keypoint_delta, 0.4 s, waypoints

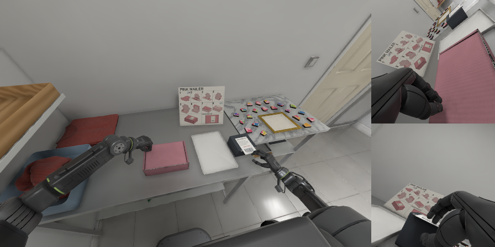R 372 607 346, -58 56 59, -15 -78 60, 24, tips 13 21 104, 20 58 105, 5 58 105, -8 33 55, -18 33 50. L -196 568 372, 4 99 17, -74 14 -66, 0, tips 13 -32 105, 18 -42 106, 3 -42 105, -11 -42 102, -23 -45 92. Base. Camera 1521, 0 71 71, 100 0 0

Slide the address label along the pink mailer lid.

R493500528501503498500496504t500500500i500500501m500500499r500500500l500500500 L500500500497501498503500504t500492497i500505498m500502499r500500500l500502500 B500500500
